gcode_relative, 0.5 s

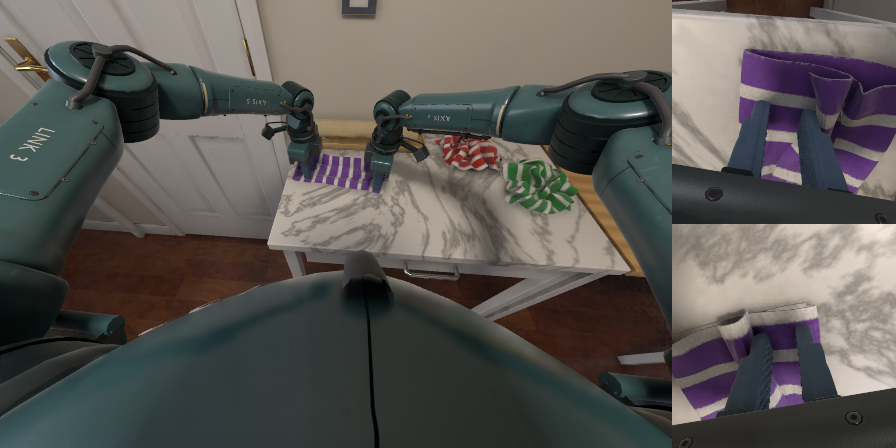R 570 -63 858, 7 0 -100, -99 15 -7, 20. L 600 136 856, 8 -2 -100, 99 -14 9, 23. Base. Head 6 54. Camera 101 7 1300, 58 6 -81, 10 -100 0

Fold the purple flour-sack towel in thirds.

T1 G91 G1 X6.1 Y-0.3 Z-0.4 A0.0 B0.9 C0.0 S29.8
T2 G91 G1 X7.5 Y-1.7 Z0.0 A0.2 B1.3 C0.1 S35.9
